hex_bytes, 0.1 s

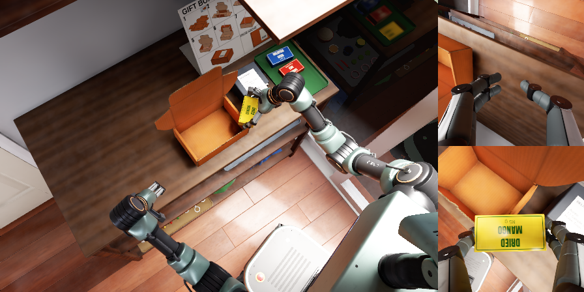R 116 1114 545, -46 88 9, 21 0 98, 105, tips 0 -63 146, 12 59 147, -12 59 147. L -211 1113 229, 10 92 37, -61 35 -71, 32, tips 0 25 145, 12 -24 147, -12 -24 146. Base. Camera 2089, 1 94 34, 100 -1 0

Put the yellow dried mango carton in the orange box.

8E37668768867F0700490800800800800800800800800800800800800800800800BF7800800800800800800800800800800800800
